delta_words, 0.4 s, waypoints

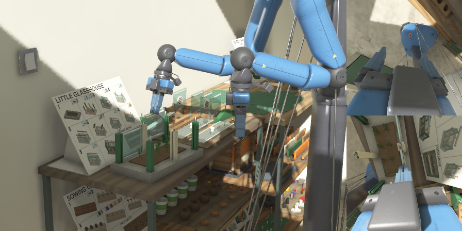R -67 559 1997, -21 93 -29, -82 0 58, 3. L 215 518 1655, 0 100 0, 8 0 100, 94. Base. Camera 734, 0 28 96, 100 -1 0

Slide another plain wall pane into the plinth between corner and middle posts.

R down 35 tipaway 0 close 3 B500500500
